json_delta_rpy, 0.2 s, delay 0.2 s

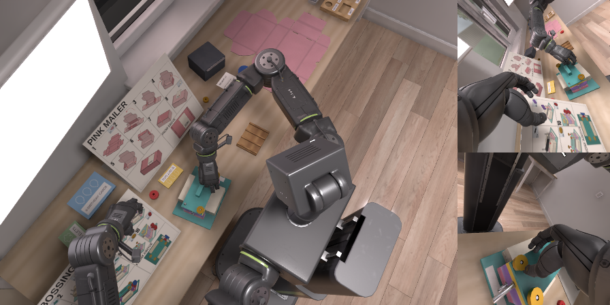R 325 -32 115, 0 -1 -100, -65 76 0, 30, tips 8 16 105, 20 59 106, 5 58 105, -9 34 54, -18 32 49. L 401 222 323, 0 0 -100, -38 92 0, 40, tips 12 -13 104, 20 -66 105, 6 -66 105, -8 -34 55, -18 -33 50. Base. Camera 123 236 1178, 19 -34 -92, -85 -53 2

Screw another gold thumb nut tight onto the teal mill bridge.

{"right": {"position": {"x": -1.4, "y": -4.9, "z": -0.3}, "grip": 0.39, "thumb": {"thumb_x": 1.8, "thumb_y": 3.2, "thumb_z": -0.3}}, "left": {"position": {"x": 0.1, "y": -0.3, "z": 0.0}, "grip": 0.49}}
